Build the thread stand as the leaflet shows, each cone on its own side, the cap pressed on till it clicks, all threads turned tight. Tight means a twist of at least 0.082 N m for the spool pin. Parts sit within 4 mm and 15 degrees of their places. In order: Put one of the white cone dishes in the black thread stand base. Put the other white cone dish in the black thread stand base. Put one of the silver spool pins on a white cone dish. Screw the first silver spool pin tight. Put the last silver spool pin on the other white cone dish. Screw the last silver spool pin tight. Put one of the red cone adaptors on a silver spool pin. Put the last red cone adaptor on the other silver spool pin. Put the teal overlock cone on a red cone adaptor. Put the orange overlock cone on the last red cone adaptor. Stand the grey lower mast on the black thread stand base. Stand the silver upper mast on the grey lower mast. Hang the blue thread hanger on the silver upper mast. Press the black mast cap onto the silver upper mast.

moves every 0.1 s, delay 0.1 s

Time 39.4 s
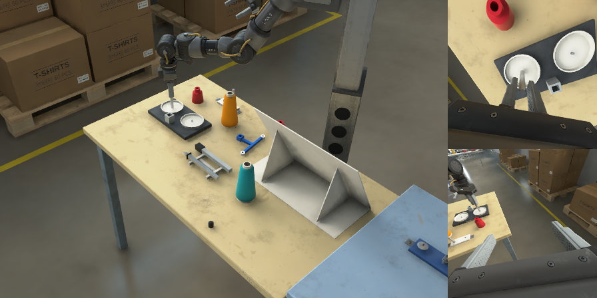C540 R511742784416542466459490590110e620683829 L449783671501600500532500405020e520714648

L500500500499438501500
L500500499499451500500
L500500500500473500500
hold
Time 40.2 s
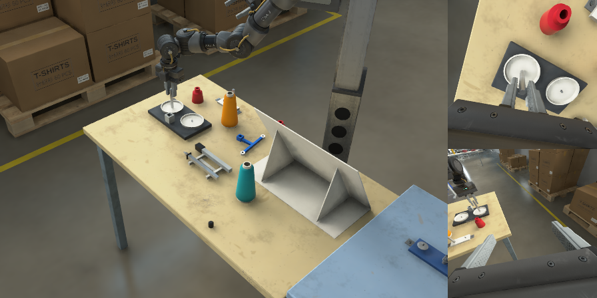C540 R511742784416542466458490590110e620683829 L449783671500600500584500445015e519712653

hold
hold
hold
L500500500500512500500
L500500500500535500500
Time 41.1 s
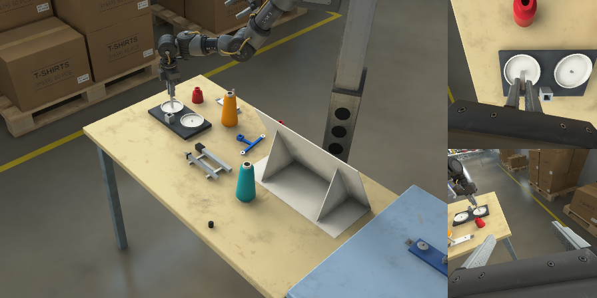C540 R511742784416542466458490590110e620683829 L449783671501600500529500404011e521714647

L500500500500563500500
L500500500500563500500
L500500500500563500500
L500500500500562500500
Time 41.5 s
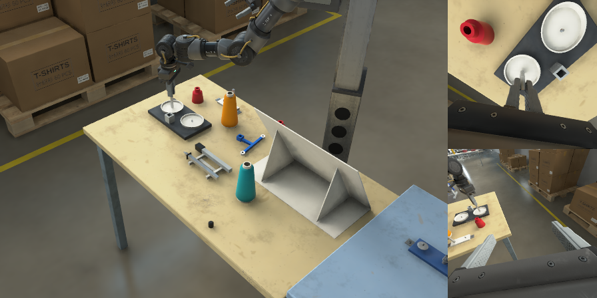C540 R511742784416542466458490590110e620683829 L449783671501600500448500414011e520715643

L500500500501562500500
L500500500501562500500
L500500500500561500500
L500500500500562500500
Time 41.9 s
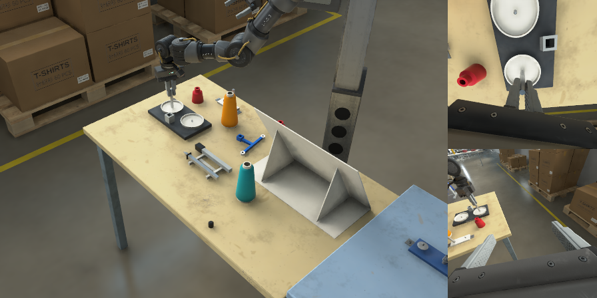C540 R511742784416542466458490590110e620683829 L449783671500600500402500481011e516714639

L500500500500562500500
L500500500500562500500
L500500500500562500500e482488492
L500500500500562500500
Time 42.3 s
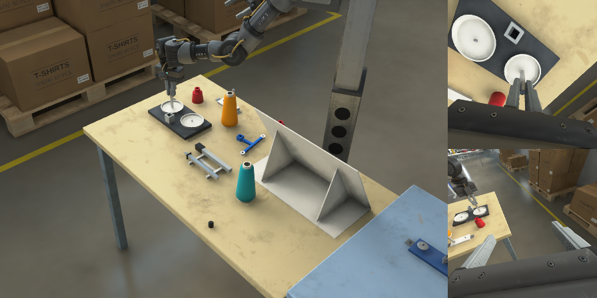C540 R511742784416542466458490590110e620683829 L449783671500600500414500552011e511711636

L500500500500562500500
L500500500500561500500
L500500500500561500500
L500500500500561501500
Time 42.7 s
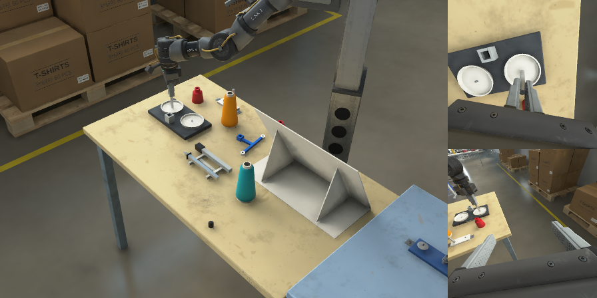C540 R511742784416542466459490590110e620683829 L449783671501600500491500600011e501703633

L500500500500562501500e486488495
L500500500500561500500
L500500500500562500500
L500500500500562500500
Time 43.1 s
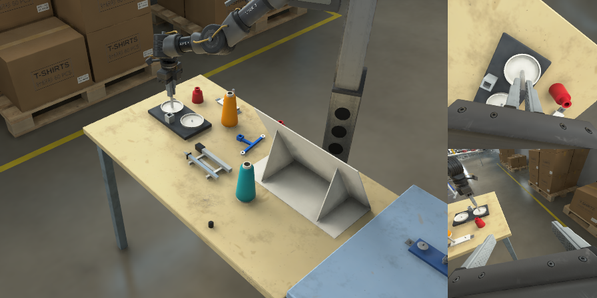C540 R511742784416542466459490590110e620683829 L449783671500600500559500580011e497699631

L500500499500549500500
L500500499500528500500
hold
hold
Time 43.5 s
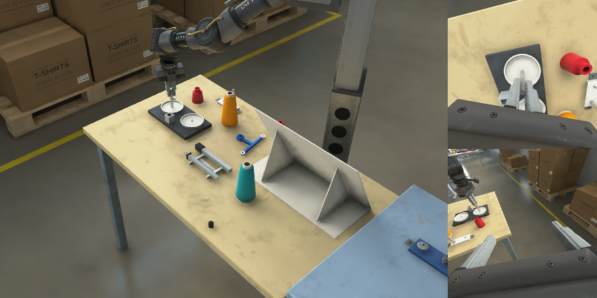C540 R511742784416542466459490590110e620683829 L449783671500600500596500528011e493695631

hold
L500500500500499500510
hold
hold
hold
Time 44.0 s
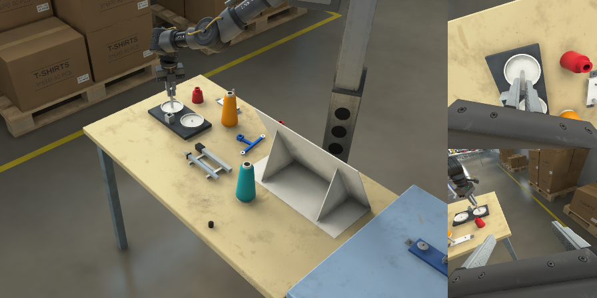C540 R511742784416542466459490590110e620683829 L449783671500600500596500527020e493695631

hold
hold
L499499500500488500500e504504501
L500500500500465500500
L501500500500447500500
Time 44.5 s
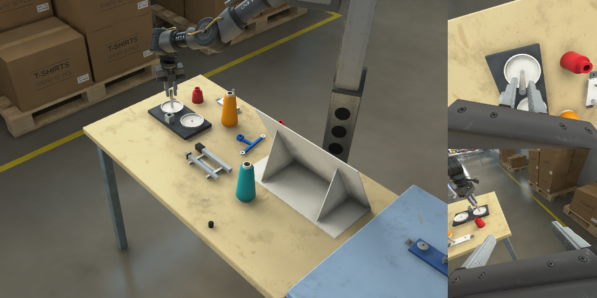C540 R510742784416542466458490590110e620683829 L449783671500600500593500536021e494696631

L501500499500439500500
L500500500500438500500e514514503
L500501500500438500500
L500501500500437500500
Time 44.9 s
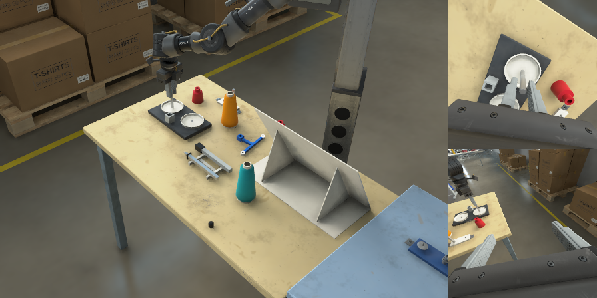C540 R511742784416542466458490590110e620683829 L449783671500600500538500592021e499702632

L499500500499438500500e519516506
L500500500499438500500
L501500500499438500500
L500500500499438501500
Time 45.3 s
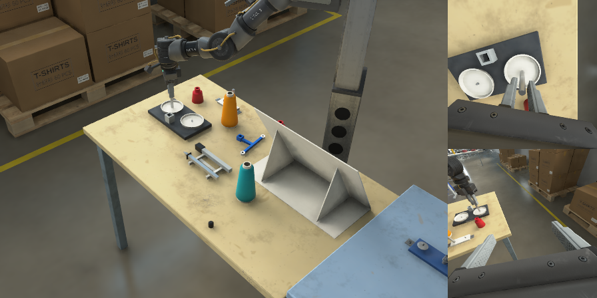C540 R511742784416542466459490590110e620683829 L449783671501600500457500590021e507707635

L500500501500438501500
L500500500500438500500
L501500500500439500500
L500500500499438500500
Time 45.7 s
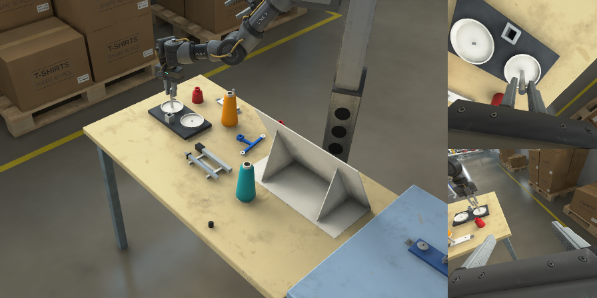C540 R511742784416542466459490590110e620683829 L449783671501600501404501528021e514712638

L500500500499438500500
L500500500499439500500
L500500500499439501500
L500500500499438501500
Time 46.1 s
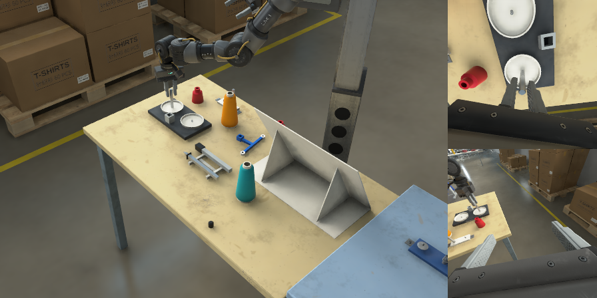C540 R511742784416542466459490590110e620683829 L449783671501600501410501457021e518714641

L500500500499438500500
L500500500500439500500
L499500500499439500500
L500500500499439500500
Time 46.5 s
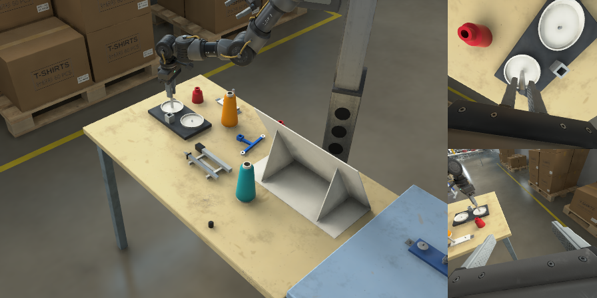C540 R511742784416542466459490590110e620683829 L449783671501600500481501402021e521715645

L500499500499437500500
L500500499500438501500
L500500500500438500500
L500500499499451500500
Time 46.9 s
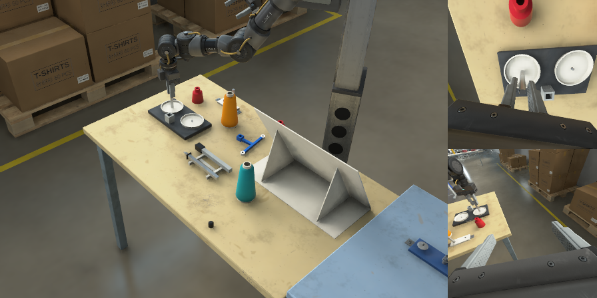C540 R511742784416542466459490590110e620683829 L449783671500600501560500420021e520713651

L500499501499473500500
hold
hold
L500500499500501500479
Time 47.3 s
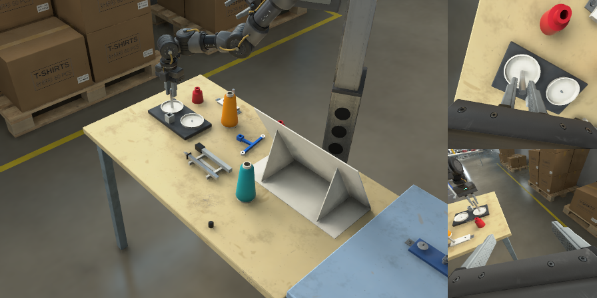C540 R511742784416542466459490590110e620683829 L449783671500600500584500445021e519712653

hold
L500500499500500500500
L500500500
hold
